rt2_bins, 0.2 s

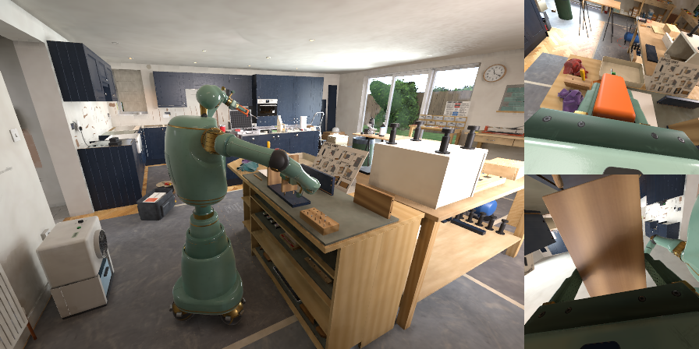R 488 -212 1017, 3 100 0, -100 3 0, 104. L 468 490 1357, 87 0 -49, -2 -100 -2, 42. Base. Camera -184 -1251 1431, 40 86 -32, 90 -43 -1

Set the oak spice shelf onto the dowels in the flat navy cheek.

0 127 128 125 128 128 128 39 128 128 128 128 128 128 181 128 128 128
